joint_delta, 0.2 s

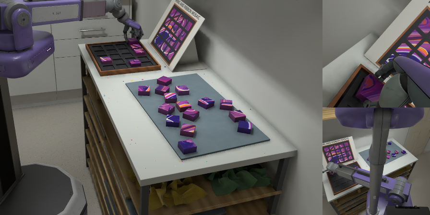R joints -66 82 143 -25 -53 44, 392 636 50, 0 0 -100, 85 52 0, 45, tips 15 15 122, 24 74 123, 6 75 123, -8 29 64, -17 31 56. Torso joints 695. Base. Camera 916 -1380 827, -15 85 -50, 98 20 5

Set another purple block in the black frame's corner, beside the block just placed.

R500492501498508505485t503525494i498484498m500490498r500500499l500500500 B500500500
